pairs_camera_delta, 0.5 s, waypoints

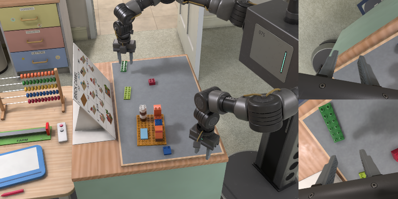R -124 -201 1977, 3 76 65, 99 7 -12, 48. L 215 217 1520, 2 76 66, -76 -41 50, 42. Base. Camera 2035, -2 -76 -65

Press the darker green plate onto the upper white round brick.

R: position x=-18 y=-20 z=+74 rotation rx=-0.2 ry=-5.2 rz=-4.2 | L: position x=+0 y=+1 z=+0 rotation rx=+0.1 ry=+0.1 rz=+0.0 | base forward=+0 left=+0 turn_left=+0.0
